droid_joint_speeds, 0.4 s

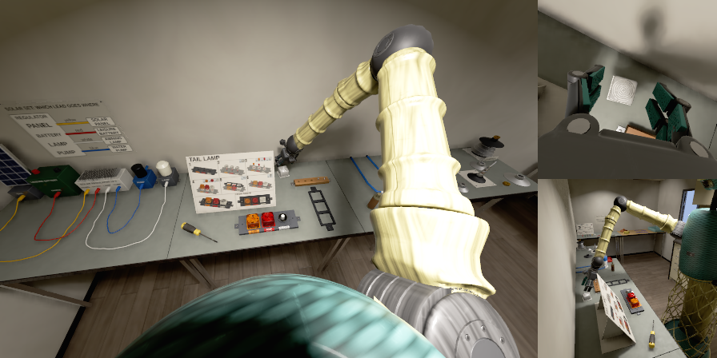R joints 121 32 10 97 -119 -15 -88, 849 -421 111, 50 -5 -87, -8 -100 1, 78. Torso joints 807. Base. Head -22 46. Camera 127 -28 807, 64 -26 -72, -37 -93 0

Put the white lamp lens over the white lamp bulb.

[-0.13, 0.02, 0.08, -0.07, -0.09, -0.03, 0.04, 0.30, 0.003, 0.000, 0.000, 0.000, 0.00, 0.00]
